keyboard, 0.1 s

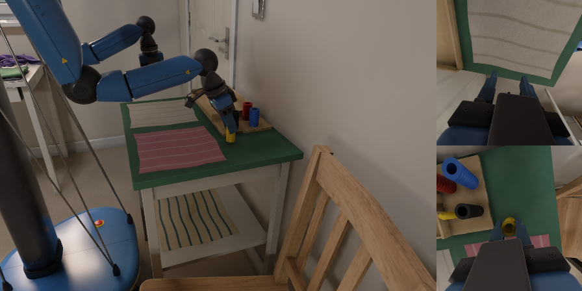R 45 392 841, 36 93 12, 33 -1 -94, 28. L -258 361 1198, 9 100 3, -95 9 -31, 50. Base. Camera 1251, 1 48 88, 100 -1 0

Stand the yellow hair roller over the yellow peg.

R> r19 w1 x28
